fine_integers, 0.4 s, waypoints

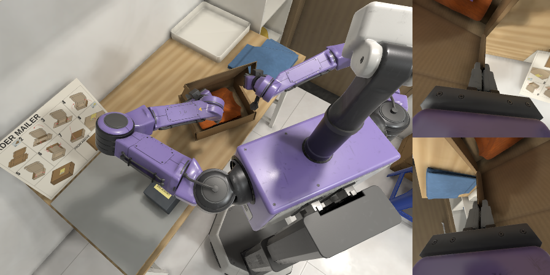R 523 -110 989, 78 -12 -62, 26 96 14, 8. L 526 148 988, 78 11 -62, -24 96 -14, 7. Base. Camera -90 322 1867, 43 -16 -89, -38 -92 -1
52290,-11037,98931,3642,22070,113,759,52551,14771,98844,-3425,22086,-216,743,0,0,0

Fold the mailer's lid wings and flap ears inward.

49798,-11256,96458,2828,20644,334,566,49994,14984,96365,-2568,20672,-436,562,5,0,-3
